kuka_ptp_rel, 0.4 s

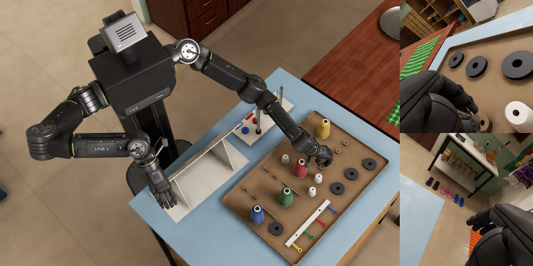R joints 130 37 -115 109 85 -68 72, 535 -117 439, 0 0 -100, 100 0 0, 81, tips 13 -10 103, 18 89 104, 3 90 105, -11 90 102, -24 88 86. L joints 43 39 -39 45 18 -61 73, 588 525 51, 0 0 -100, -42 -91 0, 7, tips 13 -29 104, 20 -47 105, 6 -49 105, -8 -34 49, -18 -33 44. Torso joints 782. Base. Camera 1193 -208 1763, -50 19 -84, 49 86 -11

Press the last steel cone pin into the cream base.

R: PTP_REL {A1 0.03, A2 0.02, A3 0.02, A4 -0.05, A5 0.07, A6 -0.02, A7 -0.08}
L: PTP_REL {A1 10.35, A2 0.08, A3 -8.52, A4 1.65, A5 6.81, A6 -4.26, A7 -5.53}
L: GRIP(0.0)
L: SET_ring({ring_x 0.1, ring_y -0.9, ring_z -1.5})
L: SET_little({little_x -0.5, little_y -1.0, little_z -0.5})
